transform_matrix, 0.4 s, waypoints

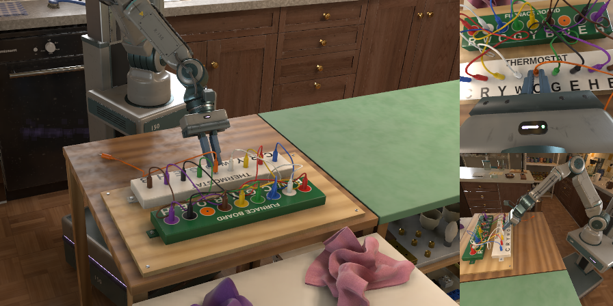R 632 -264 66, 61 -23 -76, -35 -94 0, 10. Base. Camera 1477 -1138 770, -59 65 -49, 72 69 5
matrix: 0.716 -0.346 0.607 0.632 -0.262 -0.938 -0.226 -0.264 0.647 0.003 -0.762 0.066; gripper: 0.010
base: 0.000 0.000 0.000

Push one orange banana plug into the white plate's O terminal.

matrix: 0.719 -0.346 0.602 0.632 -0.263 -0.938 -0.225 -0.264 0.643 0.003 -0.766 0.053; gripper: 0.000
